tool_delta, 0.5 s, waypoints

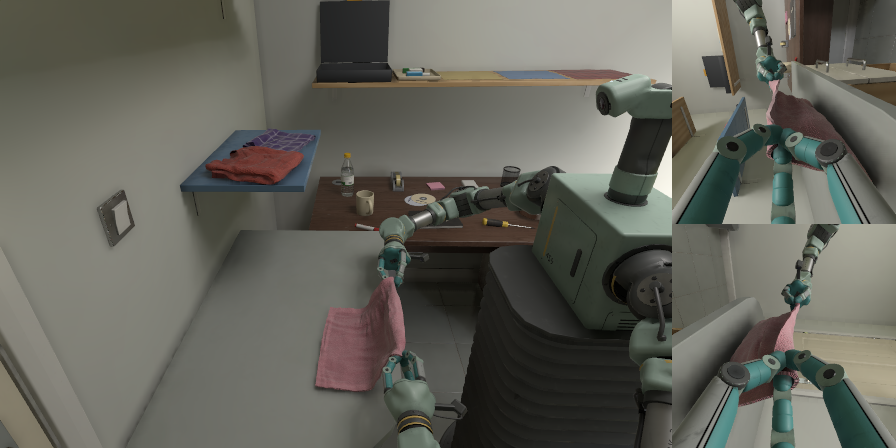R 151 648 852, -10 9 -99, -46 -89 -3, 0, tips 0 -5 148, 5 4 149, -11 4 149. L 131 648 579, 4 9 99, 45 89 -10, 0, tips 0 2 147, 8 -4 148, -7 -5 149. Base. Camera 1543, -1 48 88, 100 2 0

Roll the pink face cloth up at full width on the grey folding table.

R497502500499500454529t500522486i470482476m531485478 L497498501499500545527t500479486i473515479m528517477 B500500500
